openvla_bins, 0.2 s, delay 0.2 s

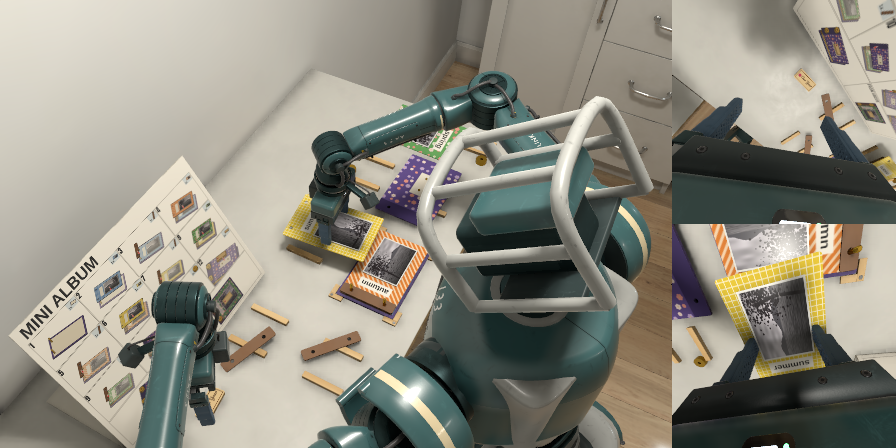R -3 -1 1397, 2 60 80, -40 74 -54, 75. L -196 239 1052, 1 64 77, -13 -76 64, 110. Base. Camera 1149, 0 -63 -77

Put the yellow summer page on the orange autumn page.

144 134 124 126 94 85 151 128 128 128 128 128 128 255 128 128 128
